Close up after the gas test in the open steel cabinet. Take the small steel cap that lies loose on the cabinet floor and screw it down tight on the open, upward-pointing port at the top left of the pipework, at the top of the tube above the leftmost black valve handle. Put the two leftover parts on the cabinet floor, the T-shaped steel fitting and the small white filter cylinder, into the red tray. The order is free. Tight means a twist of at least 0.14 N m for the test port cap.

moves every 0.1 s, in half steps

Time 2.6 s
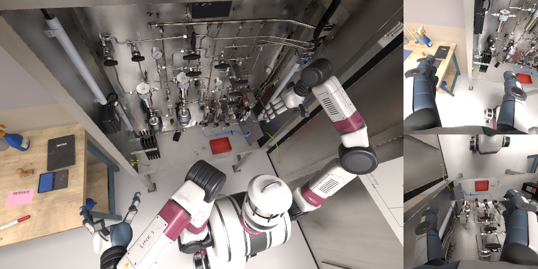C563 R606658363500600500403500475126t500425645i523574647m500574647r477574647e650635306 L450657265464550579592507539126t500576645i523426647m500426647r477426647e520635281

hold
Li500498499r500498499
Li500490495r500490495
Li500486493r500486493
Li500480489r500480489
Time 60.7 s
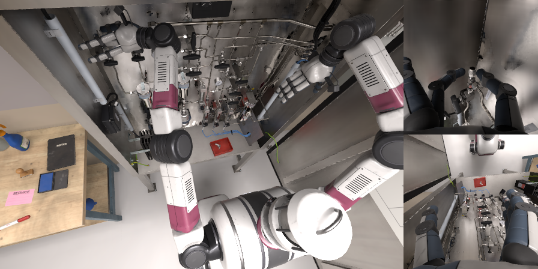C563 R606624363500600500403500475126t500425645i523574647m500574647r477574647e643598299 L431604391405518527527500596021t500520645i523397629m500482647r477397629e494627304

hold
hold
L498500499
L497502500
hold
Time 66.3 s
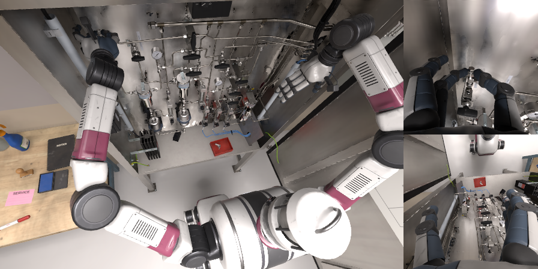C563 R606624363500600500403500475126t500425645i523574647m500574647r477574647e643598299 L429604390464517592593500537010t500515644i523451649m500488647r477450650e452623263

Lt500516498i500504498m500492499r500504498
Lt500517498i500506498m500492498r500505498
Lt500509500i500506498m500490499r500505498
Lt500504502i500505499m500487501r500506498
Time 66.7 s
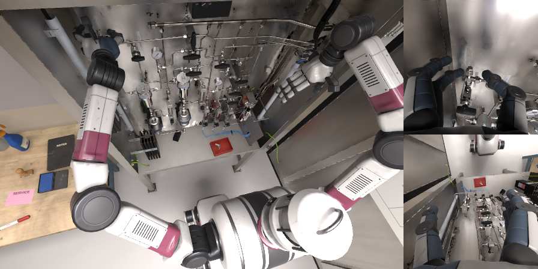C563 R606624363500600500403500475126t500425645i523574647m500574647r477574647e643598299 L430603390464517592593500537036t500532642i523457647m500478645r477456648e452623262

Lt500500502m500490501
Lt500499502m500495501
hold
hold
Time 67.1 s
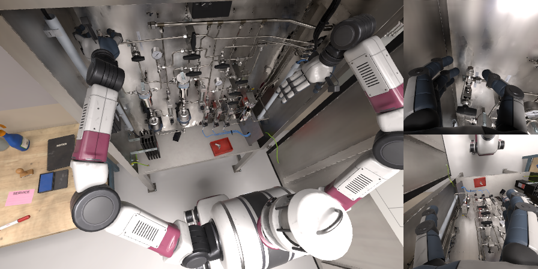C563 R606624363500600500403500475126t500425645i523574647m500574647r477574647e643598299 L430603390464517592593500537043t500531644i523459647m500470646r477459646e452623262

hold
hold
hold
L500502503498480499500t500492500i500449490m500508500r500449490
L501504506498460499500t500497500i500439483m500505499r500439483
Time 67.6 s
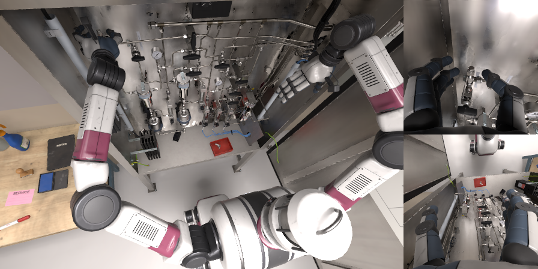C563 R606624362500600500403500475126t500425645i523574647m500574647r477574647e643598299 L429604390460518590591500541041t500530645i523450648m500472647r477450648e454622263

L508500506500446500500t500486497i500452484m500521494r500451485
L508500506500440500500t500496500i500473484m500505500r500476486
L494500501500434500500t500496500
L494500501500436500500t500498501m500494502
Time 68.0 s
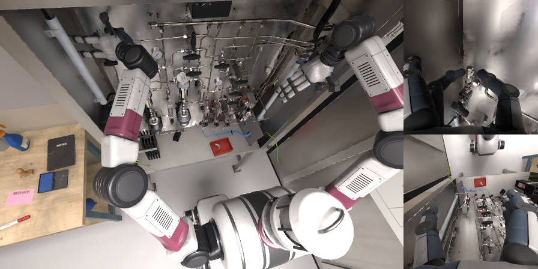C563 R607624363500600500403500475126t500425645i523574647m500574647r477574647e643598299 L431604391427518566567500574023t500522644i523405636m500481646r477400631e469614276

L499500504500446500500t500493499i500494495m500511497r500499499
L508500506500458500500t500482493i500501500m500529487r500502501
L505500504500474500500t500473487i500506505m500540477r500505504
L497500497502488501500t500480491i500506505m500525486r500507505
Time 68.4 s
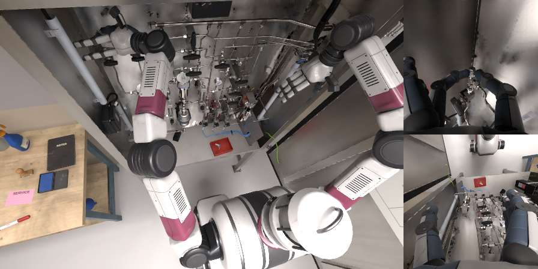C563 R607624363500600500403500475126t500425645i523574647m500574647r477574647e643598299 L431604391410518541541500591006t500515642i523401632m500492642r477404635e484618292

L491500495t500505503i500496497m500488505r500496496
L488500493500498500500t500507504m500486506r500493495
L482500490t500507504m500484506r500491493
L479500491t500505502m500492502
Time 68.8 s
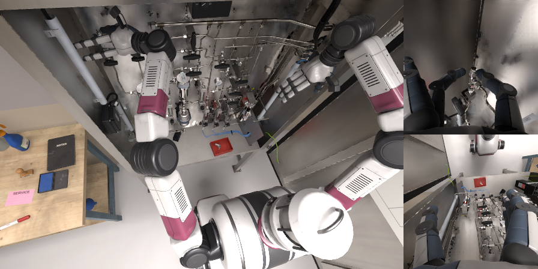C563 R607624363500600500403500475126t500425645i523574647m500574647r477574647e643598299 L430604390410518539540500592023t500521646i523398630m500481647r477402634e484618292

L481500492m500500499r500495496
L485500493t500498500m500503499
L495500493t500496499m500503499
L504500495t500494499r500498498
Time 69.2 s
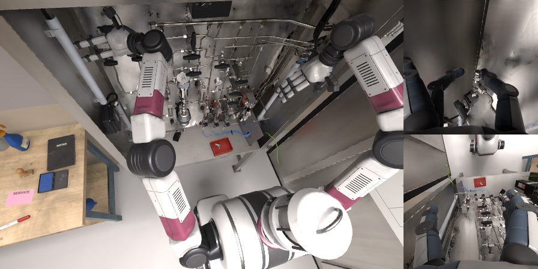C563 R606624363500600500403500475126t500425645i523574647m500574647r477574647e643598299 L428604390410518539539500592028t500527647i523398630m500481647r477399631e482618291

L508500496t500492498
L511498496t500491498m500501500
L513498493t500490497r500497497
L513498490t500489496r500497497
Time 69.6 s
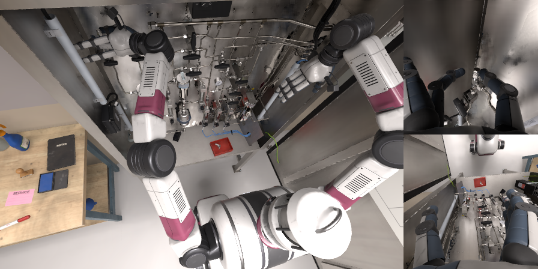C563 R606624363500600500403500475126t500425645i523574647m500574647r477574647e643598299 L430604390410518539539500592026t500525647i523398630m500482647r477400631e483617291

L510498485t500489496
L504498483t500489496
L498498480t500489496
L493498484t500490497
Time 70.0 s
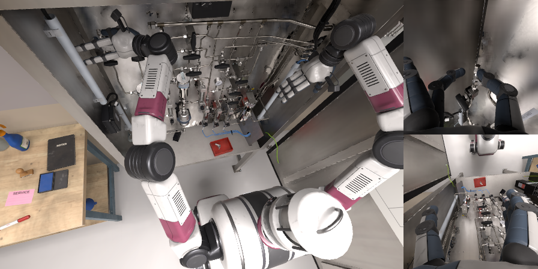C563 R606624363500600500403500475126t500425645i523574647m500574647r477574647e643598299 L432604387410518539540500592020t500520644i523398630m500482647r477401632e482615288

L489500486r500498498
L488500483r500497497
L500500484
L515500491t500490497i500498498
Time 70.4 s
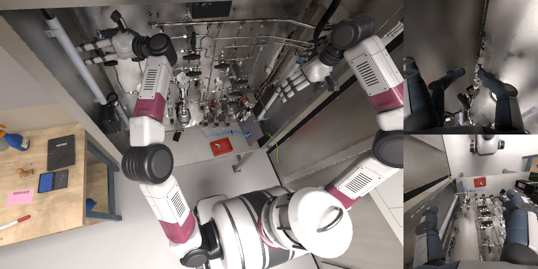C563 R607624363500600500403500475126t500425645i523574647m500574647r477574647e643598299 L432604387410518540540500592022t500522645i523400632m500482647r477403634e481614286

L521500509i500498498r500494494
L521498528t500495499r500493493
L511500534t500504501i500496496r500495495
L496502530t500506502i500498498r500496496
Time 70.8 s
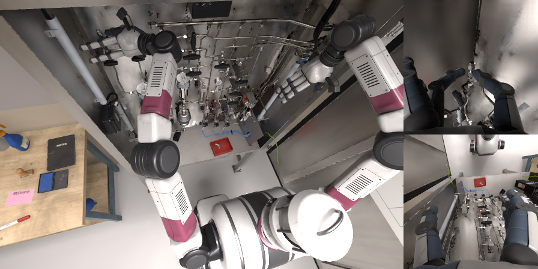C563 R606624363500600500403500475126t500425645i523574647m500574647r477574647e643598299 L435604390410518539539500592014t500514643i523399630m500482647r477402633e486617292

L486502517t500506502
L483498505
L487498503
L488500506r500494494
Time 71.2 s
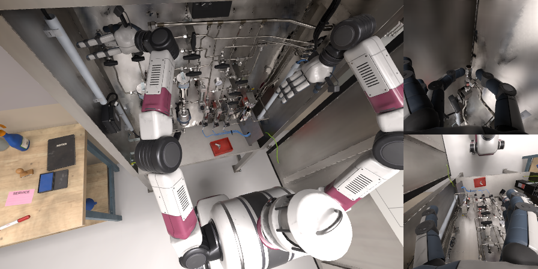C563 R606624362500600500403500475126t500425645i523574647m500574647r477574647e643598299 L432603392410518539539500592019t500519645i523398629m500482647r477402633e487619295

L488502508
L488502508
L492500509r500496496
L497500507m500502500
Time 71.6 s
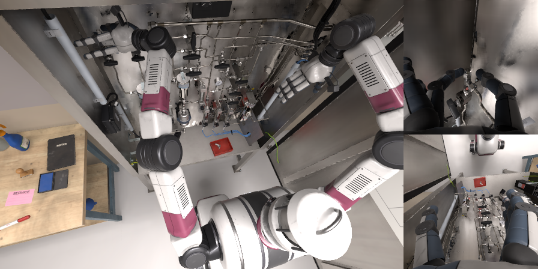C563 R606624363500600500403500475126t500425645i523574647m500574647r477574647e643598299 L430604394410518539539500592021t500519645i523398629m500480647r477401632e487621297

L501500496499490502500
L502500481500482500500m500503499
L504500485500482500500
L503500493500488500500r500496496
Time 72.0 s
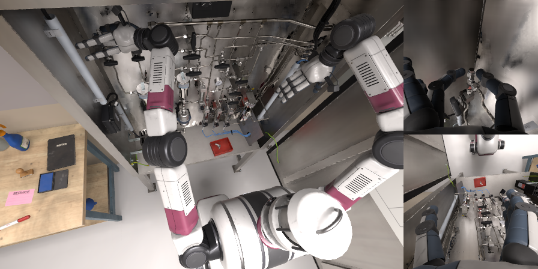C563 R606624363500600500403500475126t500425645i523574647m500574647r477574647e643598299 L430604392407518531531500595019t500519645i523398629m500482646r477402633e491624301

Lm500499500
Lm500499500
L498500499500498500500
Lr500496496
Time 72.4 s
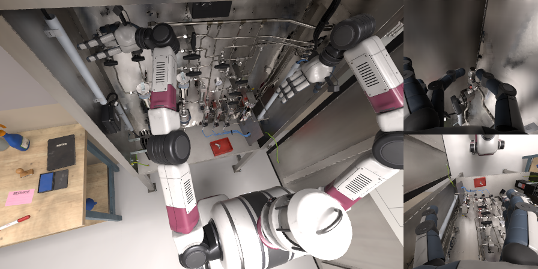C563 R606624363500600500403500475126t500425645i523574647m500574647r477574647e643598299 L431604391406518528528500596020t500519645i523398629m500482646r477402633e493625303

hold
L500500500
hold
Lr500496496
Lr500494494
L502500501
L503498503
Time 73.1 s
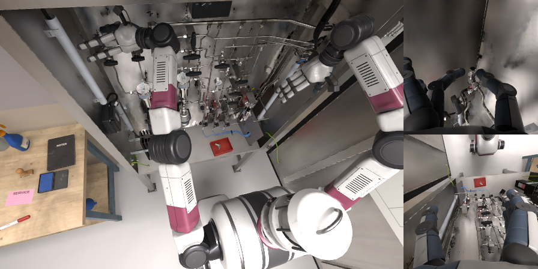C563 R606624363500600500403500475126t500425645i523574647m500574647r477574647e643598299 L431604391406518528528500596020t500520645i523398629m500482646r477401633e493626303

Lr500496496
hold
hold
hold
hold
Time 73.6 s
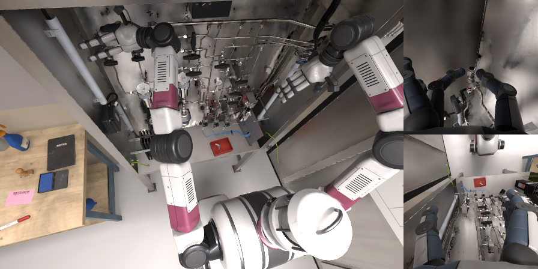C563 R606624363500600500403500475126t500425645i523574647m500574647r477574647e643598299 L431604392406518528528500596020t500520645i523398629m500482646r477402633e494626304

Lt500495500m500504500r500496496
hold
Lt500495500m500504500
Lm500505500
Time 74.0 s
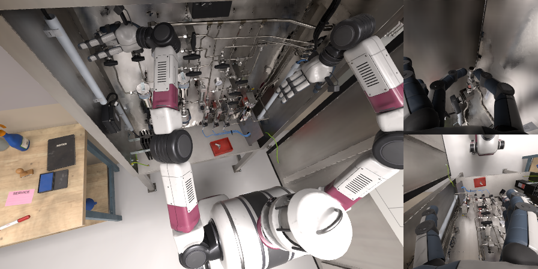C563 R606624363500600500403500475126t500425645i523574647m500574647r477574647e643598299 L431604392406518528528500596013t500516645i523398629m500486647r477402633e494626304

Lt500500499
Lt500498499m500501500
Lt500486494i500503502m500518491r500497498
Lt500474487i500505504m500534479r500501500
Lt500467480i500506505m500543468r500504503
Li500506505r500506505
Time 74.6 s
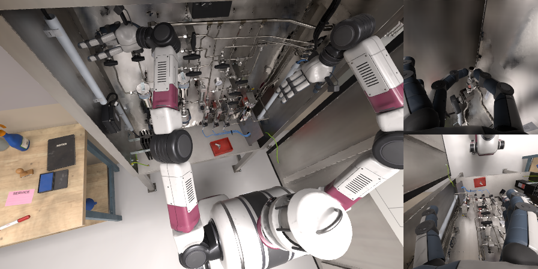C563 R606624363500600500403500475126t500425645i523574647m500574647r477574647e643598299 L431604392406518528528500596008t500514644i523402632m500489645r477403634e494626304

Lt500469481i500506505r500507505
Lt500472483i500507505m500539471r500507505
Li500507504m500540471r500506504
Li500507504r500506504
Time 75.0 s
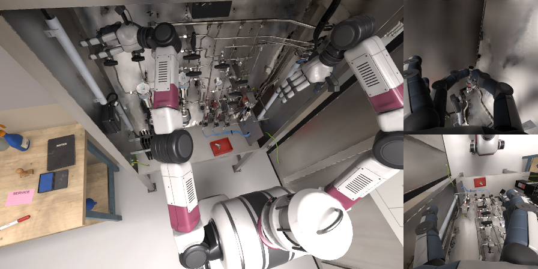C563 R606624363500600500403500475126t500425645i523574647m500574647r477574647e643598299 L432604392406518528528500596003t500511643i523410638m500490644r477410639e494626304

Li500509505r500508504
Li500512506r500505502
Li500517507r500512506
Li500520508r500517507
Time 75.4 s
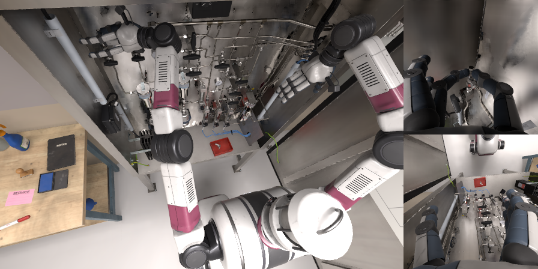C563 R606624363500600500403500475126t500425645i523574647m500574647r477574647e643598299 L432604392406518527528500596003t500511643i523422645m500490644r477419644e494626304

Li500519506r500517507
Li500515504
Li500510501r500508502
Li500507500r500506501
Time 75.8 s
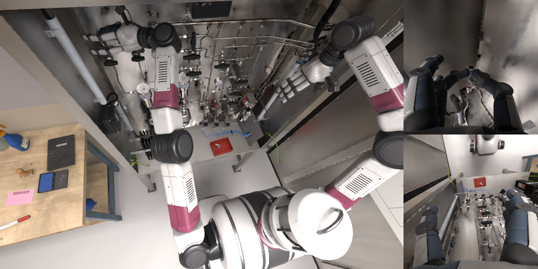C563 R606624363500600500403500475126t500425645i523574647m500574647r477574647e643598299 L432604392406518527528500596003t500511643i523442651m500490644r477435650e494626304

Li500507500r500505500
hold
hold
L488500498502512501500
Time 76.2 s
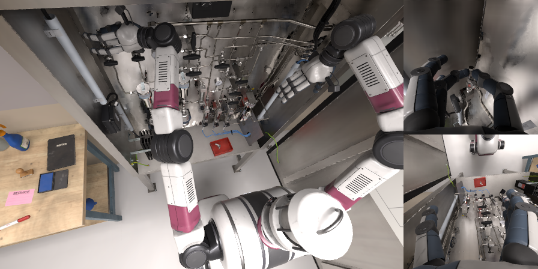C563 R606624363500600500403500475126t500425645i523574647m500574647r477574647e643598299 L432604392406518527528500596003t500511643i523448650m500490644r477440650e494626304

L487500497502526501500
L484502495500534500500
R494500501 L484502497501532498500
L482502500501532498500
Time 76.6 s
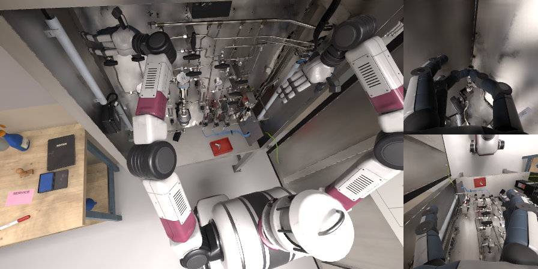C563 R607624362500600500403500475126t500425645i523574647m500574647r477574647e643598299 L432603391413517546546500589000t500506641i523449651m500490645r477440650e481616289

L483502502500532497500
L482502503498532499500
L483502505500532500500
L485502506500532500500
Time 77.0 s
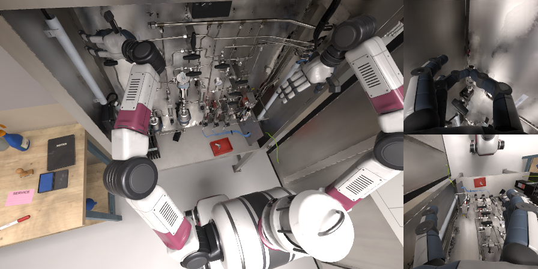C563 R607624362500600500403500475126t500425645i523574647m500574647r477574647e643598299 L432603390425518564565500576000t500507641i523449651m500491644r477440650e471614277

L485502509500534500500
L485502509500534500500
L487502510500534500500
R497502507 L488502511500532500500
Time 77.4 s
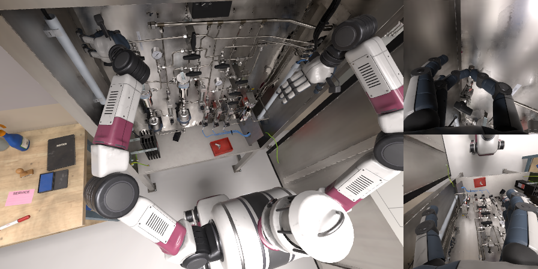C563 R606624362500600500403500475126t500425645i523574647m500574647r477574647e643598299 L431603390441518579580500560000t500508642i523449651m500492644r477440650e461616268

L490502512500532500500
L490504512500534500500
L491502514502532501500
L493502515502522501500
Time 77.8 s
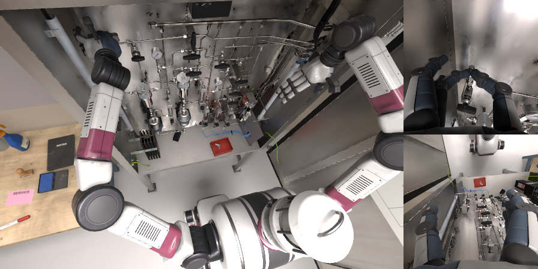C563 R606624362500600500403500475126t500425645i523574647m500574647r477574647e643598299 L430603389460518590591499541000t500508642i523449651m500492643r477440650e454621263

hold
hold
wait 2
Lt500508499i500503498m500502497r500504499
Lt500515499m500492499
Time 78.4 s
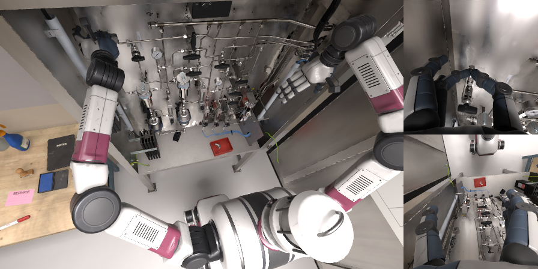C563 R606624362500600500403500475126t500425645i523574647m500574647r477574647e643598299 L430603389463517591593499538000t500509642i523450650m500492643r477441650e452622262

Lt500514497i500503498m500492498r500505499
Lt500515498i500505498m500491499r500506499
Lt500517500i500506498m500489500r500507499
Lt500508502i500506498m500487501r500507499
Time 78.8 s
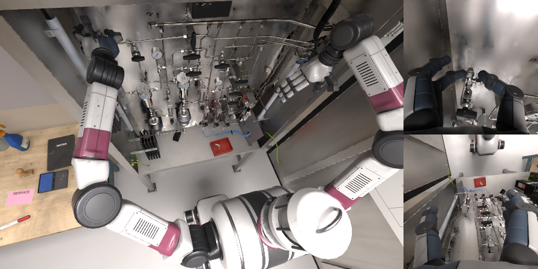C563 R606624363500600500403500475126t500425645i523574647m500574647r477574647e643598299 L430604391464517592593500537025t500525640i523456648m500483641r477449649e453623264

Lt500503504i500503499m500483504r500507499
Lt500500504m500491504r500506498
Lt500501503r500506498
Lm500501502
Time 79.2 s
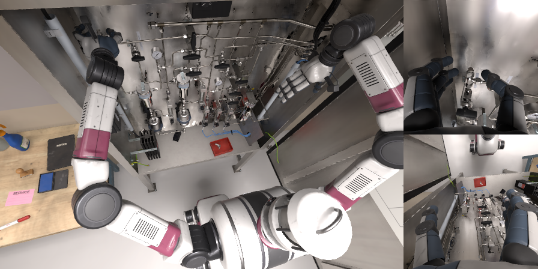C563 R606624363500600500403500475126t500425645i523574647m500574647r477574647e643598299 L430604391464517592593500537043t500530644i523459647m500469645r477457647e453623264

hold
L500500500
hold
L502502501500490500500t500493500i500449490m500507500r500449490
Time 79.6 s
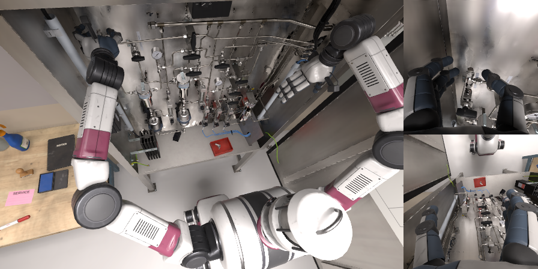C563 R606624363500600500403500475126t500425645i523574647m500574647r477574647e643598299 L430604391464517592593500537043t500531644i523459647m500470646r477459646e453623264

L504502498500474500500t500489500i500438483m500511500r500438483
L507500498499460502500t500493499i500449483m500511498r500449483
L506498499499450502500t500499500i500474485m500501500r500476485
L493500497500444500500t500498500m500501500
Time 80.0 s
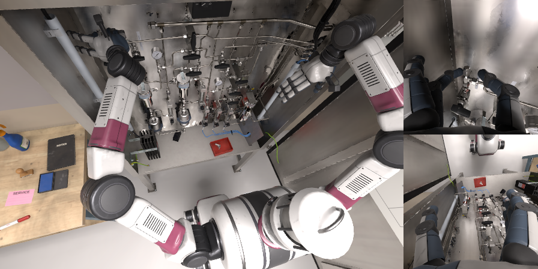C563 R607624363500600500403500475126t500425645i523574647m500574647r477574647e643598299 L432604392443517580581501558028t500523644i523410639m500478646r477406637e461617268

L490502497501444498500t500487496i500491493m500521493r500493494
L493500499501448498500t500475490i500498498m500538481r500500499
L499500504500454500500t500469484i500502501m500543472r500503503
L505500507500468500500t500478489i500507505m500528483r500507505
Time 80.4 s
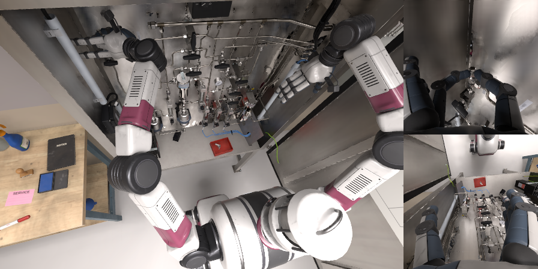C563 R606624362500600500403500475126t500425645i523574647m500574647r477574647e643598299 L430604391418517554555500584005t500515642i523405635m500492641r477405636e476614283

L502500504500484500500t500483493i500507504m500521490r500509506
Lt500491497i500507504m500514494r500507504
Lt500498500i500507504m500506498r500507504
Lt500504502i500507504m500497502r500507504
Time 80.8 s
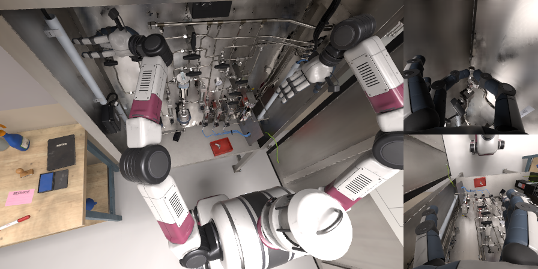C563 R606624363500600500403500475126t500425645i523574647m500574647r477574647e643598299 L431604391414517548549500587005t500514642i523414640m500491643r477414641e480615287

L496502502t500504502i500507504m500495502r500506503
Lt500504502i500501501m500495502r500501500
Lt500502501i500494497m500498501r500494496
Li500490494m500498501r500490494
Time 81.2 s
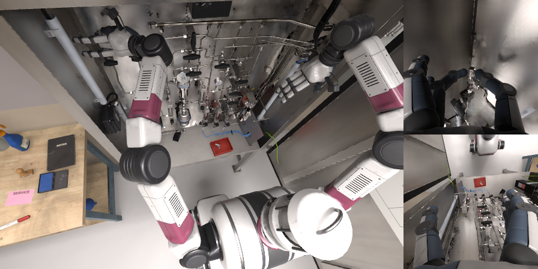C563 R606624363500600500403500475126t500425645i523574647m500574647r477574647e643598299 L431604391414517548549500587014t500518644i523417643m500486645r477417643e480615287

Li500489493r500489493
Li500491494r500491494
Li500493495r500493495
Lt500502501i500490492m500496501r500491493
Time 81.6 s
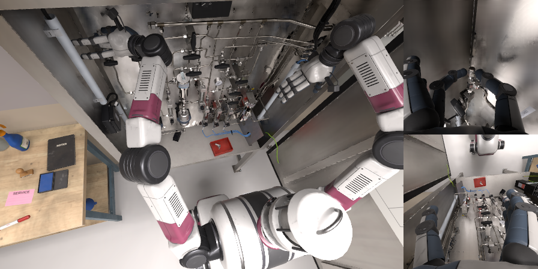C563 R606624363500600500403500475126t500425645i523574647m500574647r477574647e643598299 L431604391414517548549500587015t500518644i523405635m500485646r477405635e480615287

Lt500503501r500492494
Lm500497501
L500502500t500501500
hold
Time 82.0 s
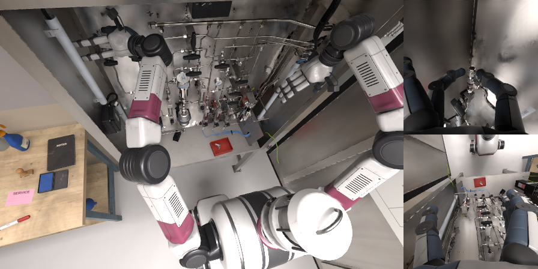C563 R606624363500600500403500475126t500425645i523574647m500574647r477574647e643598299 L431604391414517548549500587020t500520645i523398629m500482647r477397629e479615287

L500500500
hold
L500500500500502500500
L500500500500512500500
L501498498500520500500
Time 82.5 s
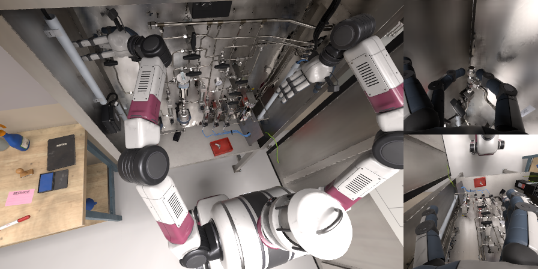C563 R606624363500600500403500475126t500425645i523574647m500574647r477574647e643598299 L431604392416517551552500586020t500520645i523397629m500482647r477397629e478615285

L501496496500516500500
hold
hold
L502500504
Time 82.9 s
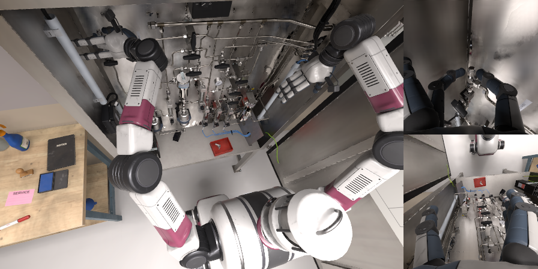C563 R606624363500600500403500475126t500425645i523574647m500574647r477574647e643598299 L431604391420517557558500582020t500520645i523397629m500482647r477397629e475614281

hold
Lt500496500m500505500
hold
Lt500496500m500505500
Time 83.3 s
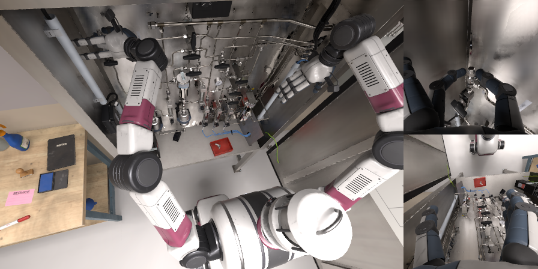C563 R606624363500600500403500475126t500425645i523574647m500574647r477574647e643598299 L431604391420517557558500582015t500518645i523397629m500485647r477397629e475614281

Lt500496500m500505500
Lt500496500m500501499
Lt500498500
Lt500489495i500503502m500520491r500501501
Lt500477488i500506505m500537479r500504504
Lt500469481i500506505m500547466r500507506
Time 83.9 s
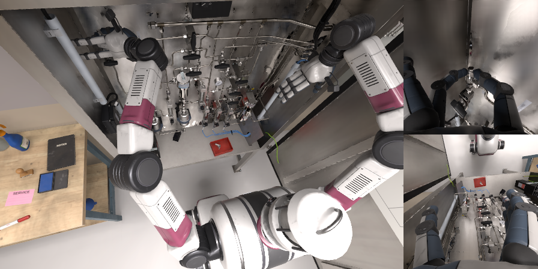C563 R606624363500600500403500475126t500425645i523574647m500574647r477574647e643598299 L431604391419517557558500582009t500514644i523400631m500488646r477398630e475614281

Li500506505m500545467r500507506
Lt500471482i500506505m500540471r500507505
Li500507505m500541470r500507505
Lt500474485i500507504m500542469
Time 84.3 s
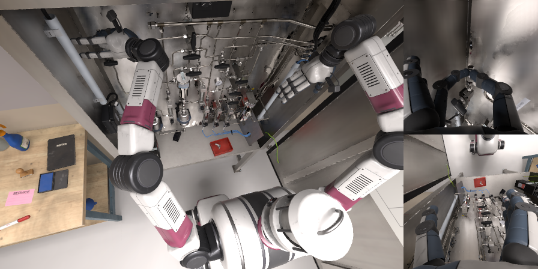C563 R606624362500600500403500475126t500425645i523574647m500574647r477574647e643598299 L432604391419517557558501582000t500506640i523407637m500490646r477408637e475614281

Lt500479488i500507504m500542468r500507504
Lt500479487i500507504m500542467r500506504
Lt500479488i500506503m500542468
Lt500487493i500499500m500533478r500498499
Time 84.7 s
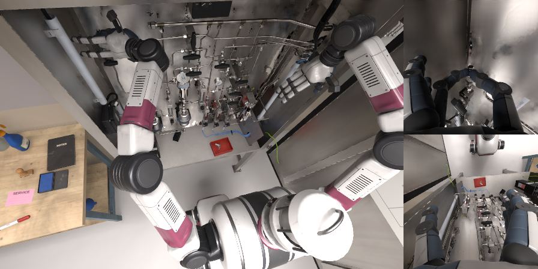C563 R606624362500600500403500475126t500425645i523574647m500574647r477574647e643598299 L432604391420517557558501582000t500506640i523415642m500490646r477414641e475614281

Lt500501501i500489493m500511494r500490493
Lt500512504i500484489m500494500r500486490
Lt500515505i500487491m500491501r500490492
Lt500516505i500490492m500489501r500492493
